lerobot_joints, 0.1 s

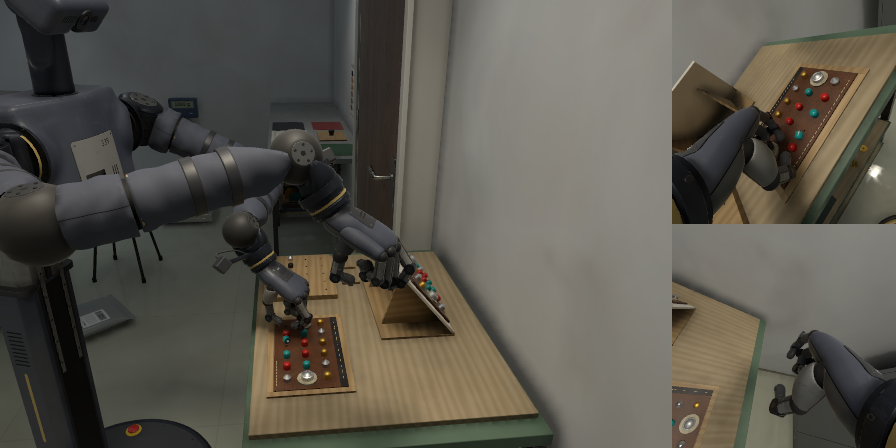R joints 92 37 -83 75 -114 70 -140, 701 -221 254, 0 0 -100, 100 0 0, 28, tips 16 17 107, 16 77 108, 6 43 74, -10 40 66, -21 39 59. L joints 63 18 -89 101 28 -79 79, 511 -30 31, 0 0 -100, -99 16 0, 9, tips 17 -29 106, 18 -63 107, 7 -44 66, -10 -42 58, -22 -41 53. Torso joints 737. Base. Camera 782 -857 625, -19 90 -39, 98 21 1
{"right_j1.pos": 92.3, "right_j2.pos": 37.3, "right_j3.pos": -82.5, "right_j4.pos": 75.5, "right_j5.pos": -113.7, "right_j6.pos": 70.2, "right_j7.pos": -139.7, "right_grip.pos": 29, "right_thumb_x.pos": 15.9, "right_thumb_y.pos": 16.9, "right_thumb_z.pos": 106.8, "right_index_x.pos": 16.0, "right_index_y.pos": 76.7, "right_index_z.pos": 107.8, "right_middle_x.pos": 6.4, "right_middle_y.pos": 43.3, "right_middle_z.pos": 74.1, "right_ring_x.pos": -9.9, "right_ring_y.pos": 39.9, "right_ring_z.pos": 65.9, "right_little_x.pos": -21.1, "right_little_y.pos": 38.7, "right_little_z.pos": 59.2, "left_j1.pos": 63.5, "left_j2.pos": 17.8, "left_j3.pos": -88.6, "left_j4.pos": 101.2, "left_j5.pos": 27.8, "left_j6.pos": -79.3, "left_j7.pos": 78.5, "left_grip.pos": 10, "left_thumb_x.pos": 17.1, "left_thumb_y.pos": -29.2, "left_thumb_z.pos": 106.0, "left_index_x.pos": 17.8, "left_index_y.pos": -63.2, "left_index_z.pos": 107.1, "left_middle_x.pos": 6.6, "left_middle_y.pos": -43.8, "left_middle_z.pos": 65.7, "left_ring_x.pos": -9.8, "left_ring_y.pos": -41.9, "left_ring_z.pos": 57.8, "left_little_x.pos": -21.9, "left_little_y.pos": -40.9, "left_little_z.pos": 52.7, "t1.pos": 737.4, "forward.pos": 0.0, "left.pos": 0.0, "turn_left.pos": 0.0}

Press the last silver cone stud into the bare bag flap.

{"right_j1.pos": 92.3, "right_j2.pos": 37.2, "right_j3.pos": -82.5, "right_j4.pos": 75.5, "right_j5.pos": -113.7, "right_j6.pos": 70.2, "right_j7.pos": -139.6, "right_grip.pos": 30, "right_thumb_x.pos": 15.9, "right_thumb_y.pos": 16.6, "right_thumb_z.pos": 106.0, "right_index_x.pos": 16.0, "right_index_y.pos": 77.0, "right_index_z.pos": 107.8, "right_middle_x.pos": 6.4, "right_middle_y.pos": 43.3, "right_middle_z.pos": 74.2, "right_ring_x.pos": -9.9, "right_ring_y.pos": 39.9, "right_ring_z.pos": 66.1, "right_little_x.pos": -20.7, "right_little_y.pos": 39.0, "right_little_z.pos": 58.3, "left_j1.pos": 63.9, "left_j2.pos": 21.0, "left_j3.pos": -87.8, "left_j4.pos": 105.0, "left_j5.pos": 28.7, "left_j6.pos": -80.3, "left_j7.pos": 78.1, "left_grip.pos": 11, "left_thumb_x.pos": 17.1, "left_thumb_y.pos": -29.6, "left_thumb_z.pos": 106.4, "left_index_x.pos": 17.1, "left_index_y.pos": -64.5, "left_index_z.pos": 107.5, "left_middle_x.pos": 6.6, "left_middle_y.pos": -44.0, "left_middle_z.pos": 71.6, "left_ring_x.pos": -9.8, "left_ring_y.pos": -41.1, "left_ring_z.pos": 63.2, "left_little_x.pos": -21.4, "left_little_y.pos": -39.5, "left_little_z.pos": 57.0, "t1.pos": 737.5, "forward.pos": 0.0, "left.pos": 0.0, "turn_left.pos": 0.0}
